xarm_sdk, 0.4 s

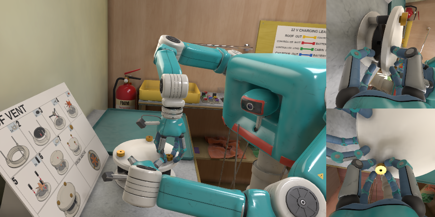R 427 41 101, 0 0 -100, -78 -63 0, 32, tips 0 -22 123, 20 0 123, 0 23 124, -23 0 124. L 505 72 69, -25 -87 -43, 58 -49 65, 48, tips 0 36 123, 26 0 121, 0 -25 121, -40 0 123. Base. Camera 666 677 454, -30 -91 -29, -95 30 6
right.set_servo_cartesian([426.8, 41.0, 101.2, -180.0, 0.2, -50.9])
right.set_gripper_position(213)
right.move_thumb(0.0, -22.3, 123.5)
right.move_index(20.5, 0.0, 122.6)
right.move_middle(0.0, 22.7, 123.6)
right.move_ring(-22.9, 0.0, 123.7)
left.set_servo_cartesian([505.4, 72.2, 69.4, 123.5, 39.1, 6.4])
left.set_gripper_position(323)
left.move_thumb(0.0, 36.4, 122.9)
left.move_index(25.5, 0.0, 121.3)
left.move_middle(0.0, -24.9, 121.3)
left.move_ring(-39.6, 0.0, 123.3)
base.move(0.0, 0.0, 0.0)

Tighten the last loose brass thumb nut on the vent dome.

right.set_servo_cartesian([427.9, 40.8, 99.6, -180.0, 0.7, -61.8])
right.set_gripper_position(39)
right.move_thumb(0.0, -12.1, 123.4)
right.move_index(12.5, 0.0, 123.0)
right.move_middle(0.0, 12.6, 123.4)
right.move_ring(-12.9, 0.0, 123.6)
left.set_servo_cartesian([504.4, 72.8, 60.0, 125.1, 39.2, 7.4])
left.set_gripper_position(312)
left.move_thumb(0.0, 32.4, 121.9)
left.move_index(28.4, 0.0, 122.3)
left.move_middle(0.0, -28.8, 122.2)
left.move_ring(-32.7, 0.0, 122.3)
base.move(0.2, 0.0, 0.0)
